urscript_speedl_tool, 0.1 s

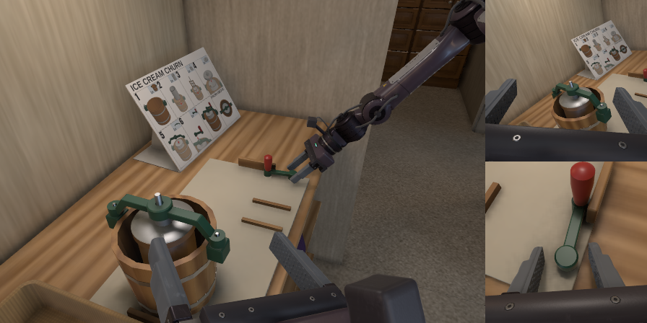R 135 585 798, -71 71 -2, -3 0 100, 50. L -20 232 201, -43 7 90, 85 36 38, 110. Camera 615, -1 56 83, 100 2 0

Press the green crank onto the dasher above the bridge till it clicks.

speedl(in_tool([0.004, 0.001, -0.002, 0.02, -0.01, 0.02]), a=5) # right
rq_move(228) # right
speedl(in_tool([0.000, 0.000, 0.000, 0.00, 0.00, 0.00]), a=5) # left
rq_move(0) # left
